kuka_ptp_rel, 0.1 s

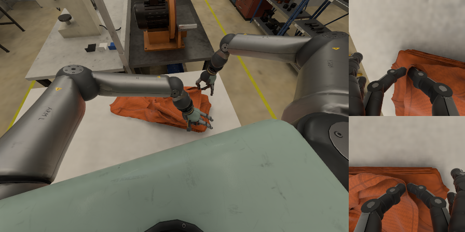R joints 85 57 -105 90 -61 2 -118, 556 -341 119, 9 16 -98, -47 -86 -19, 0, tips 0 -11 146, 23 80 144, 0 6 148, -23 80 144. L joints 81 -6 -107 93 -50 -1 67, 325 -218 119, -20 -38 -90, 43 79 -43, 0, tips 0 10 146, 23 -80 144, 0 -7 148, -23 -80 144. Torso joints 851. Base. Camera 116 -21 737, 42 -13 -90, -29 -96 0

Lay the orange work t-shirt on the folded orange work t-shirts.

R: PTP_REL {A1 -0.80, A2 -0.69, A3 -0.37, A4 -0.99, A5 0.32, A6 -0.29, A7 -0.19}
L: PTP_REL {A1 -1.03, A2 -0.46, A3 -0.39, A4 -1.46, A5 0.51, A6 0.37, A7 -0.64}
L: GRIP(0.4)
